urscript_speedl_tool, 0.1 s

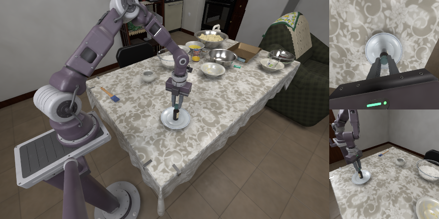R 64 511 514, 0 100 0, 90 0 -43, 23. Camera 1387, 0 73 69, 100 0 0

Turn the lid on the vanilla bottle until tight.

speedl(in_tool([-0.010, -0.001, 0.050, 0.08, 0.02, 1.90]), a=5)
rq_move(255)
